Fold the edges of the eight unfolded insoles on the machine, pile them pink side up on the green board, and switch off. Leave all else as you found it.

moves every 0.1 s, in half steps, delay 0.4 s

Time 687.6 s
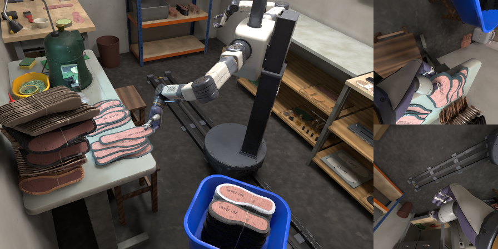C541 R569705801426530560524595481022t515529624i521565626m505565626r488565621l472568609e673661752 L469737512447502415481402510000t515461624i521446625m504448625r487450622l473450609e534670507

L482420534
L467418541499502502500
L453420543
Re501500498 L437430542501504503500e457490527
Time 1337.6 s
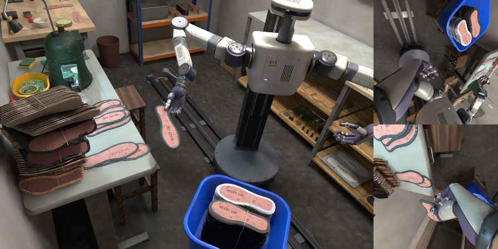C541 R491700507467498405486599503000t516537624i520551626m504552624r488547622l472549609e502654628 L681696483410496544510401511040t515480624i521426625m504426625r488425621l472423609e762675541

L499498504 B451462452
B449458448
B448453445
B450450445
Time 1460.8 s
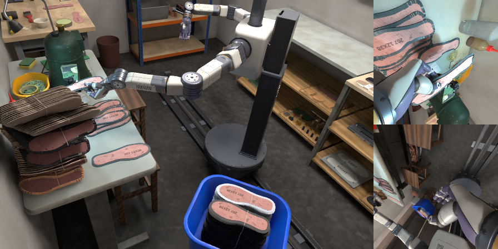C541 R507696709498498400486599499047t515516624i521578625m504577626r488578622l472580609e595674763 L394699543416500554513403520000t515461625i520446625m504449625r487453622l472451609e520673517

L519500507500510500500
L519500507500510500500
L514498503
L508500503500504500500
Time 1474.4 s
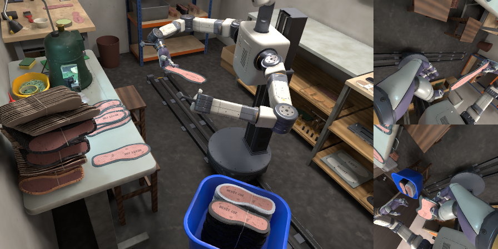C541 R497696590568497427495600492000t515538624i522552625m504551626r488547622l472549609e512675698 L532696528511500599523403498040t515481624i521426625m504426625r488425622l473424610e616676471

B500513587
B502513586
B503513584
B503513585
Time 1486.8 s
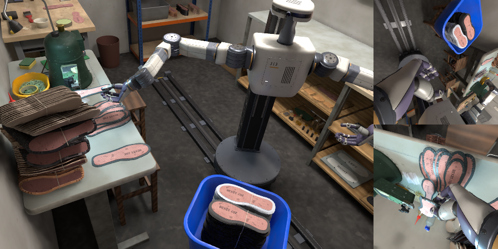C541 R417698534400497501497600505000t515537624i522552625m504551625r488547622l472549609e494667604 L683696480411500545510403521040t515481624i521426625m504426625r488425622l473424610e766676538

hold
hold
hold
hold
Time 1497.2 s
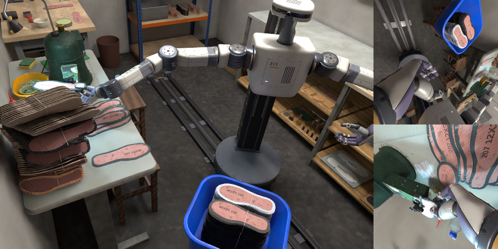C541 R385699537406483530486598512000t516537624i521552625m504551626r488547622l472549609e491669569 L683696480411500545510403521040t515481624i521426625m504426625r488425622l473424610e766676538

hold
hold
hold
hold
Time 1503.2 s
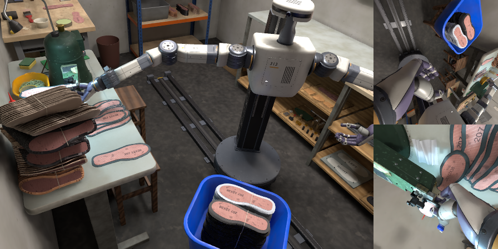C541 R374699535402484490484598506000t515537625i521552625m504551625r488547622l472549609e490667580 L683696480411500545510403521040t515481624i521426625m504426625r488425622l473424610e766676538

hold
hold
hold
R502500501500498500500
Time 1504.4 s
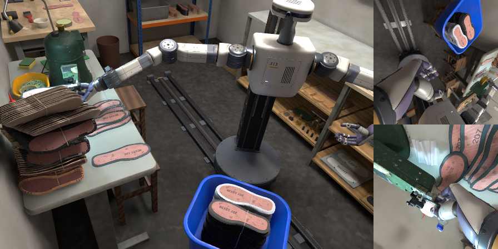C541 R376699535402484490483598506000t515537624i521552625m503551625r488547622l472549609e490667582 L683696480411500545510403521040t515481624i521426625m504426625r488425622l473424610e766676538

R513500505500514500500
R508502501500526500500
R504502495500532500500
R504502495500534500500
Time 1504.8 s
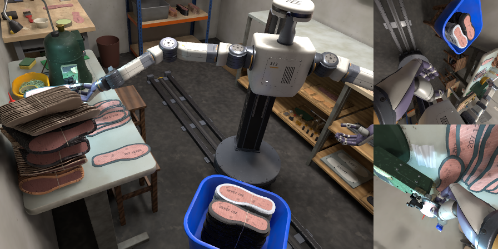C541 R379699536402484491483598506000t515537624i521552625m503552626r488547622l472549609e491666587 L683696480411500545510403521040t515481624i521426625m504426625r488425622l473424610e766676538

R506500494500534500500
R512502496500532500500
R515500495500528500500
R520500496499518502500
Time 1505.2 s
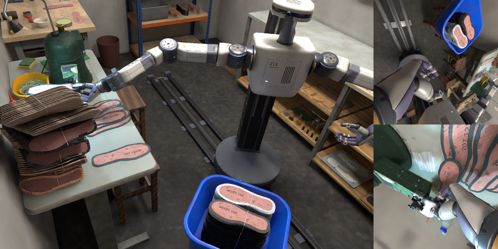C541 R381699537402484508485598509000t515537624i520552625m503551625r488547622l472549609e490667579 L683696480411500545510403521040t515481624i521426625m504426625r488425622l473424610e766676538

R523500500
R525502507500494500500
R527502514500484500500
R529500519500480500500
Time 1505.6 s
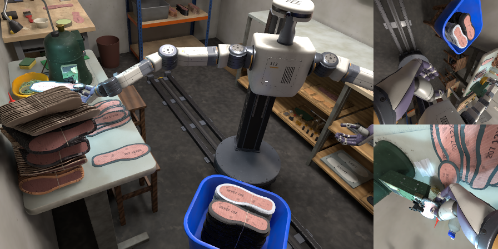C541 R383699537405484528487598512000t515537624i521553625m503551625r488547622l472549609e491669569 L682696480411500545510403521040t515481624i521426625m504426625r488425622l473424610e766676538

R529502521500480500500
R527502520500480500500
R527502520500480500500e509492573
R526500522500478500500m501494497e511492572
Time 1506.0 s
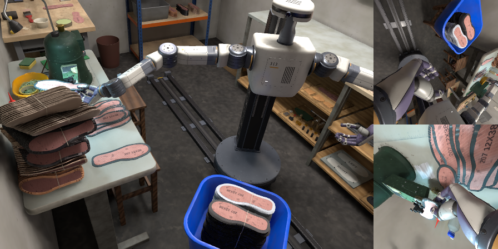C541 R388699538404484523486598511000t514537624i521553625m503551626r488547622l472549609e490667581 L683696480411500545510403521040t515481624i521426625m504426625r488425622l473424610e766676538

R526502524500478500500e514492569
R523500525500480500500e514494562
R522504521500484500500e516494552
R515500512500490500500
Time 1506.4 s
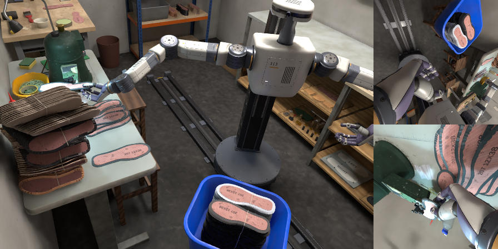C541 R393699541402484511485598510000t514537624i521553625m503551626r488547622l472549609e491665592 L683696480411500545510403521040t515481624i521426625m504426625r488425622l473424610e766676538

hold
hold
hold
hold
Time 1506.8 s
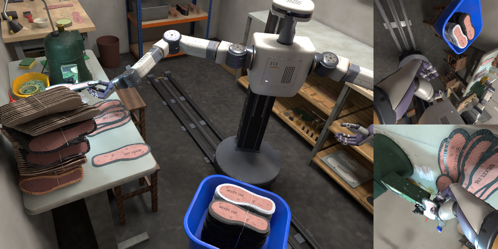C541 R398700546401484497484598507000t515538624i521553625m504551625r488547622l472549609e495663606 L683696480411500545510403521040t515481624i521426625m504426625r488425622l473424610e766676538

R499502502
hold
hold
hold
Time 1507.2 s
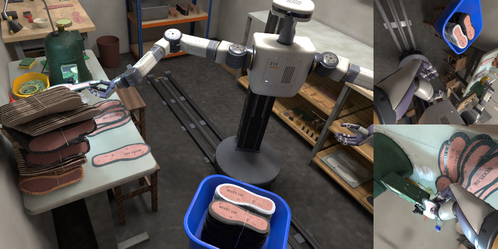C541 R399699546401484496484598507000t515537624i521552625m504551625r488547622l472549609e495663607 L683696480411500545510403521040t515481624i521426625m504426625r488425622l473424610e766676538

hold
hold
hold
hold
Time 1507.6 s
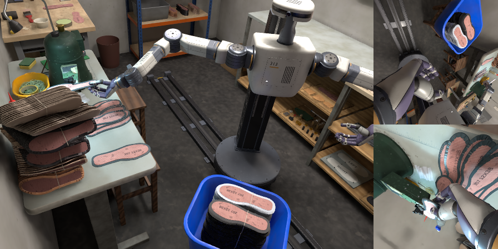C541 R399700546401484496484598507000t515538624i521553625m504551625r488547622l472549609e495663607 L683696480411500545510403521040t515481624i521426625m504426625r488425622l473424610e766676538

hold
R492502499500504500500
R484502497500508500500
R480502495500510500500m500496498
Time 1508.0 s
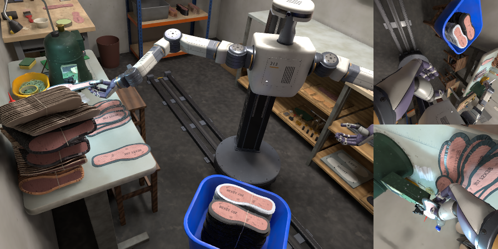C541 R399700546401484496484598507000t515537624i521553625m504551625r488547622l472549609e495663607 L683696480411500545510403521040t515481624i521426625m504426625r488425622l473424610e766676538

R480502495500508500500
R495502502
R509500510
R521502512
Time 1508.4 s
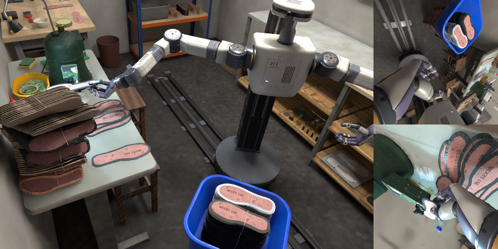C541 R397700546401484499484598508000t515537624i521553625m504551625r488547622l472549609e494663603 L683696480411500545510403521040t515481624i521426625m504426625r488425622l473424610e766676538

R524500510500498500500
R525504507
R523500508
R524502504
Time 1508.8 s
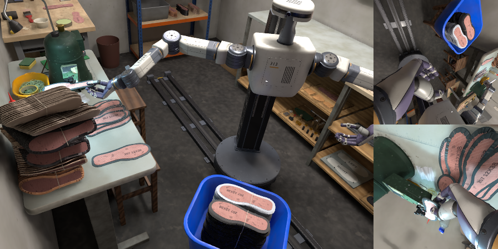C541 R397700547401484502484598508000t515537624i521553625m503551625r488547622l472549609e494663604 L683696480411500545510403521040t515481624i521426625m504426625r488425622l473424610e766676538

R522500503500502500500
R524502498500504500500
R520500496500508500500
R522502493500508500500
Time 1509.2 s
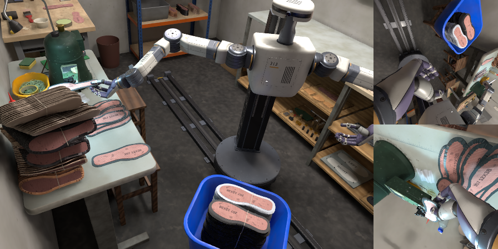C541 R402700548401484501484598508000t515537624i521553625m503551625r488547622l472549609e495662608 L682696480411500545510403521040t515481624i521426625m504426625r488425622l473424610e766676538

R518500491500510500500
R519500488500512500500
R518500485500516500500
R519500481499518502500
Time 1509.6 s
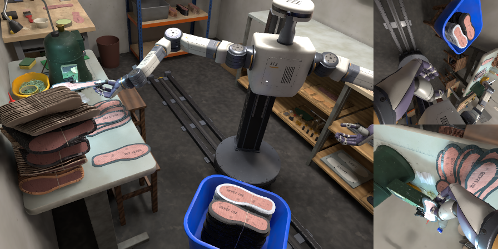C541 R405700548401484504485598508000t515538624i521553625m503551625r488547622l472549609e495662608 L682696480411500545510403521040t515481624i521426625m504426625r488425622l473424610e766676538

R517500483499518502500
R513500488
hold
hold
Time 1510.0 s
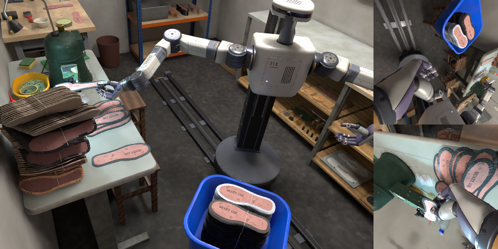C541 R409700546402484513486598510000t515538624i521553625m503551625r488547622l472549609e494663602 L682696480411500545510403521040t515481624i521426625m504426625r488425622l473424610e766676538

hold
hold
hold
hold
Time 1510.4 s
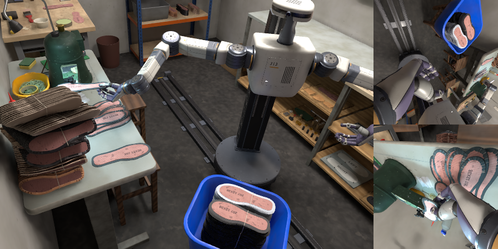C541 R411700544403484519486598511000t515538624i521553625m503551625r488547622l472549609e493664600 L683696480411500545510403521040t515481624i521426625m504426625r488425622l473424610e766676538

R499500504
hold
hold
hold
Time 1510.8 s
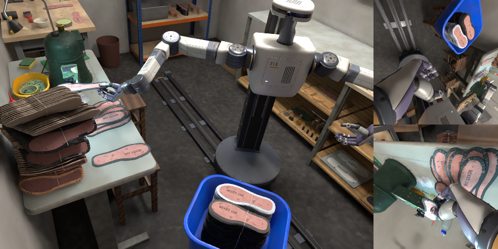C541 R411700544403484519486598511000t515538624i521553625m503551625r488547622l472549609e493664600 L683696480411500545510403521040t515481624i521426625m504426625r488425622l473424610e766676538

hold
hold
hold
hold
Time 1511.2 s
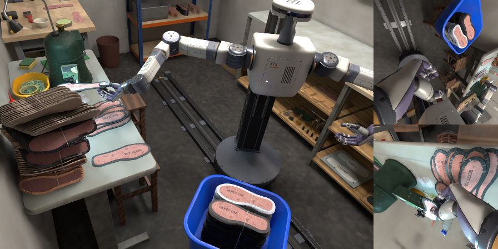C541 R411700545403484519486598511000t515538624i521553625m503551625r488547622l472549609e493663600 L683696480411500545510403521040t515481624i521426625m504426625r488425622l473424610e766676538

hold
hold
hold
hold
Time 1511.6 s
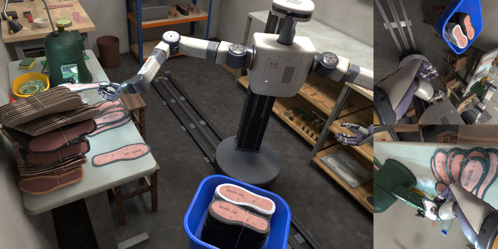C541 R411700545403484519486598511000t515538624i521553625m503551625r488547622l472549609e493663600 L683696480411500545510403521040t515481624i521426625m504426625r488425622l473424610e766676538

R502502482500516500500
R507500468501530498500
R512502470501526498500
R515502486500514500500
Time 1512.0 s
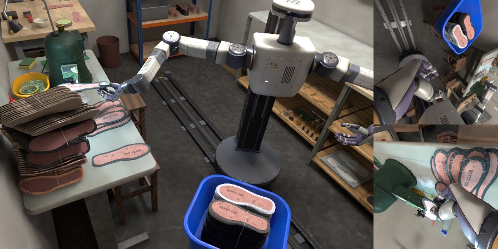C541 R411700545403484519486598511000t515538624i521553625m503552625r488547622l472549609e493663600 L683696480411500545510403521040t515481624i521426625m504426625r488425622l473424610e766676538

R517498500499506502500
R517498500500504500500
R518500498500506500500
R518502498
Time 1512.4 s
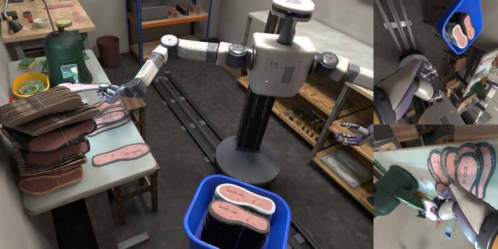C541 R413700541407485533488598513000t515538624i521553625m503551625r488547622l472549609e491665590 L682696479411500545510403521040t515481624i521426625m504426625r488425622l473424610e766676538

R516500501
R517500506
R516500508
R516502508
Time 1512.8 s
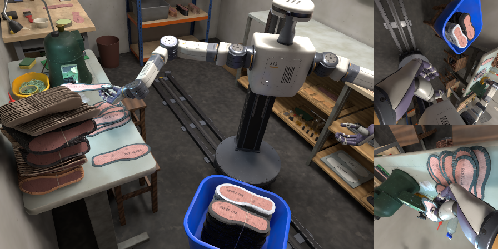C541 R416700541408485536489598513000t515538624i521553626m503551625r488547622l472549609e491665589 L682696480411500545510403521040t515481624i521426625m504426625r488425622l473424610e766676538

R516500510502498501500
R517500512500496500500
R515498512
R514502507
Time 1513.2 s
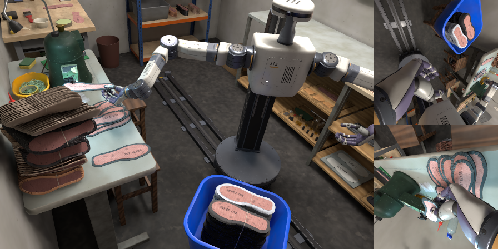C541 R419700542408485537489598513000t515538624i521553626m503551625r488547622l472549609e491665591 L682696480411500545510403521040t515481624i521426625m504426625r488425622l473424610e766676538

R511500506
R513502505
R514500503
R515500501
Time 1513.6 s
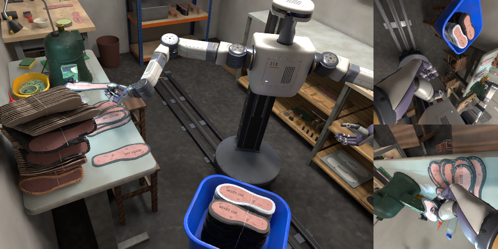C541 R422700544408484535488598513000t515538624i521553626m503551625r488547622l472549609e492664595 L683696480411500545510403521040t515481624i521426625m504426625r488425622l473424610e766676538

R512498502
R514500503500502500500e499508504
R514500503500504500500
R514500503
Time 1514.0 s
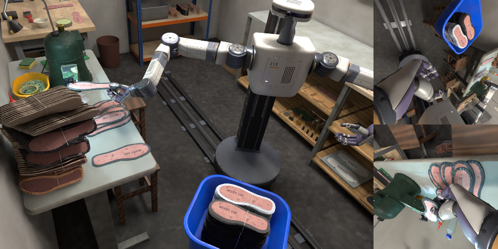C541 R424700545408484535488598513000t515538624i521553626m503552625r488547622l472549609e492664596 L683696480411500545510403521040t515481624i521426625m504426625r488425622l473424610e766676538

R508500501502502501500
hold
hold
hold
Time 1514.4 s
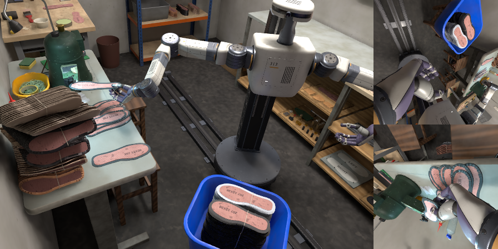C541 R427700545408484536488598513000t515538624i521553626m503552625r488547622l472549609e492665597 L682696480411500545510403521040t515481624i521426625m504426625r488425622l473424610e766676538

hold
R514500490
R530498481497500501500
R545494475
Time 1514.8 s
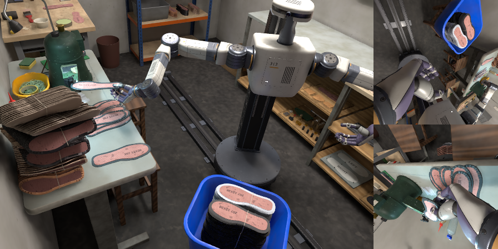C541 R428700545408484537488598514000t515538624i521553626m503551625r488547622l472549609e492665596 L683696480411500545510403521040t515481624i521426625m504426625r488425622l473424610e766676538

R552490478t502514495i500493497m501495498
R561484483
R563482488500500500500
R555482483500490500500
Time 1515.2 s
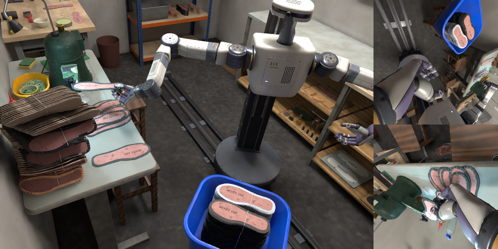C541 R431700543408484537488598513000t515538624i521553626m503552626r488547622l472549609e492665595 L682696480411500545510403521040t515481624i521426625m504426625r488425622l473424610e766676538

R540488476498478499500
R520496467497464497500
R506502458497454497500
R504504451497448497500e508498539
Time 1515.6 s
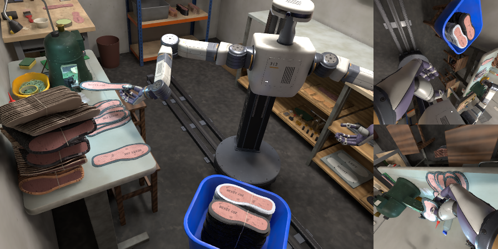C541 R442697540408484536488598513000t515538624i521553625m504552626r488547622l472549609e492665594 L683696480411500545510403521040t515481624i521426625m504426625r488425622l473424610e766676538

R511506449498446495500e510500537
R520506450498444495500e513498543
R528506450499442496500e515496543
R538506452499444496500
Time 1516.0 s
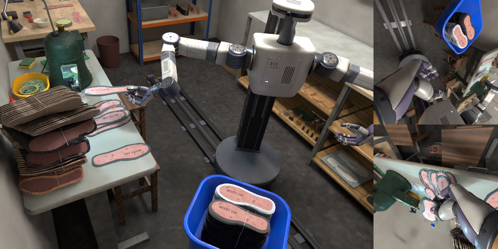C541 R447696531402487511487599507000t515538624i521553625m504552626r488547622l472549609e493664600 L683696480411500545510403521040t515481624i521426625m504426625r488425622l473424610e766676538

R546506453500444494500
R555506458500444494500
R562506462500444494500
R571506466500444494500
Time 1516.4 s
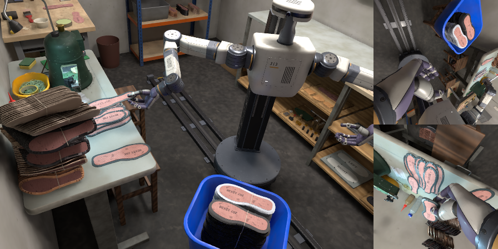C541 R451697521403489478489599502000t515538624i521553625m504552626r488547622l472549609e495663606 L683696480411500545510403521040t515481624i521426625m504426625r488425622l473424610e766676538

R576506469500444494500
R582506478502444494500
R588506484502444494500
R594506491501444496500
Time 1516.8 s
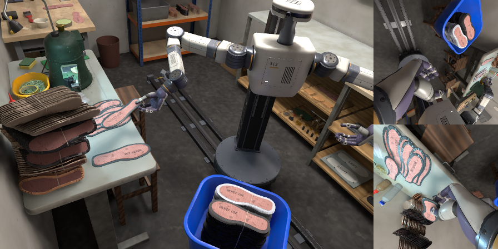C541 R464699510421493440493600498000t515538624i521553625m504552626r488547622l472549609e499661616 L683696480411500545510403521040t515481624i521426625m504426625r488425622l473424610e766676538

R591506496501448496500
R558502499503466497500
R523500500503484499500
R502502501500496500500
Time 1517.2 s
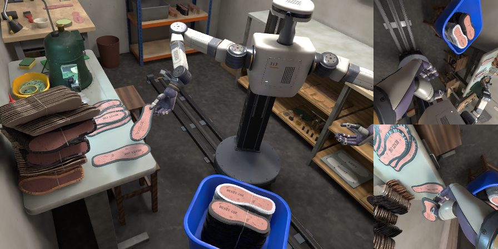C541 R482700504449497414498600497000t515538624i521553625m504552626r488547622l472549609e503657623 L683696480411500545510403521040t515481624i521426625m504426625r488425622l473424610e766676538

hold
hold
hold
hold
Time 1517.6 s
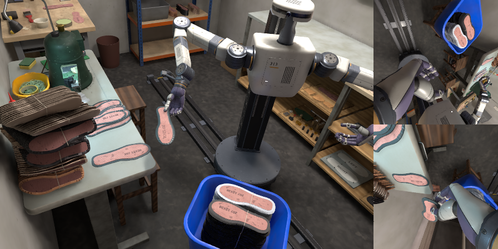C541 R493701504467499406500600499000t515538624i521553625m504552626r488547622l472549609e505653626 L683696480411500545510403521040t515481624i521426625m504426625r488425622l473424610e766676538

hold
hold
hold
hold
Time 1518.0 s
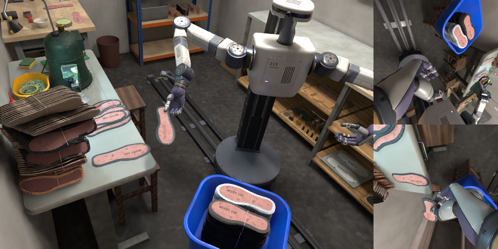C541 R493701504467498406500600498000t515538624i521553625m504552626r488547622l472549609e505653626 L683696480411500545510403521040t515481624i521426625m504426625r488425622l473424610e766676538

Rt502513495i499494498m501494497
hold
hold
hold
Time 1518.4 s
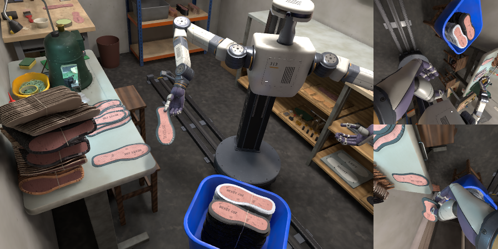C541 R492701504467498406500600498000t515538624i521553625m504552626r488547622l472549609e505653626 L683696480411500545510403521040t515481624i521426625m504426625r488425622l473424610e766676538

hold
hold
hold
B498498498
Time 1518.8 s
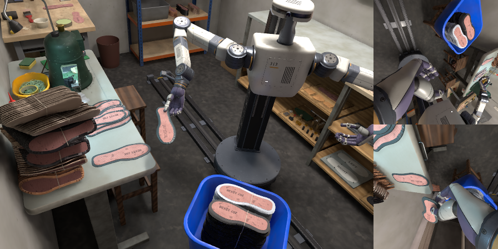C541 R492701504467498406500600498000t515538624i521553626m505552626r488547622l472549609e505653626 L683696480411500545510403521040t515481624i521426625m504426625r488425622l473424610e766676538

B493495492
B485491485
B478486478
R499498504 B471480472
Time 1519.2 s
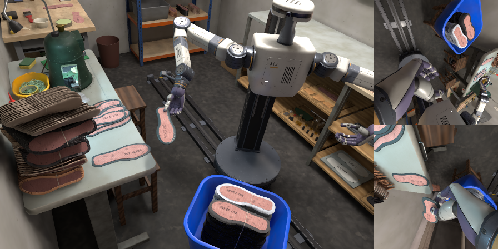C541 R493701504467498406500600498000t515538624i521553625m505552626r488547622l472549609e505653626 L683696480411500545510403521040t515481624i521426625m504426625r488425622l473424610e766676538

B465476466
B460472460
B456467455
B453462452
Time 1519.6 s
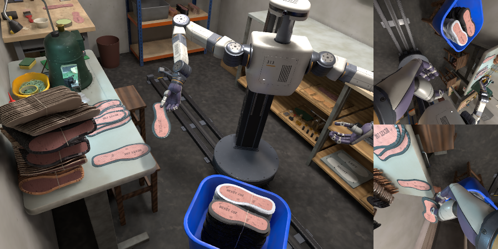C541 R484701518462498407499600498000t515538624i521553626m505552626r488547622l472549609e503653642 L673696484413500550512403520040t515481624i521426625m504426625r488425622l473424610e757676539

B450457448
B451453446
B450449443
B452448444
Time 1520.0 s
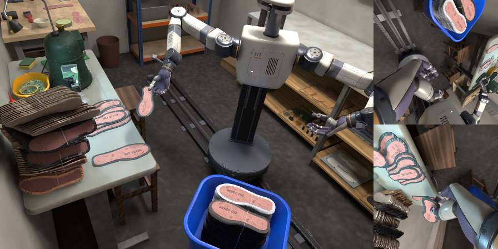C541 R468701549453498412499600498000t515538624i521553626m505552626r488547622l472549609e499653668 L652696497419500558514403519040t515481624i521426625m504426625r488425622l473424610e743676542

B454446444
B458445445
B461444445
B466447449
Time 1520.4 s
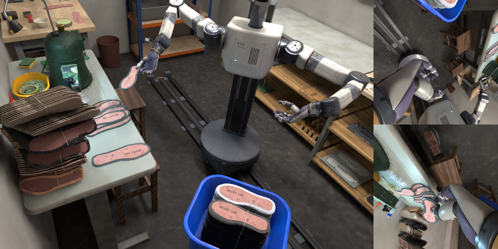C541 R446701600440498420499600498000t515538624i521553626m505552626r488547622l472549609e495653712 L619696519429500571516403517040t515481624i521426625m504426625r488425622l473424610e716676549

B471450453
B475454457
B479459462
B484464467
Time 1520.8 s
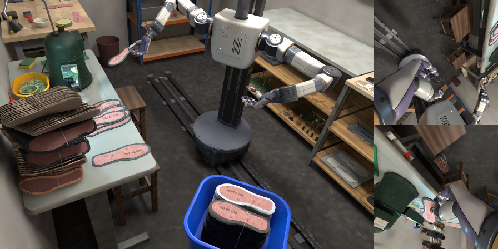C541 R427701654427498431499600498000t515538624i521553626m505552626r488547622l472549609e495653756 L584696545442500581519403514040t515481624i521426625m504426625r488425622l473424610e685676558

B488471474
B491479481
B495487488
hold
